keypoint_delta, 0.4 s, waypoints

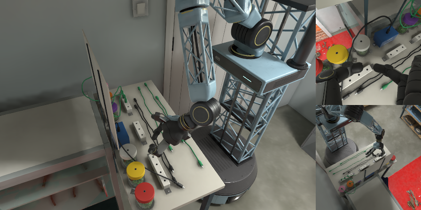R -13 700 550, -63 76 12, 18 -2 98, 24, tips 0 -25 158, 30 121 160, 0 22 160, -30 124 158. Camera 1678, 1 67 74, 100 -1 0

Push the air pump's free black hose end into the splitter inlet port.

R547549395601553493616549498t500500500i500504496m500500500r500500500
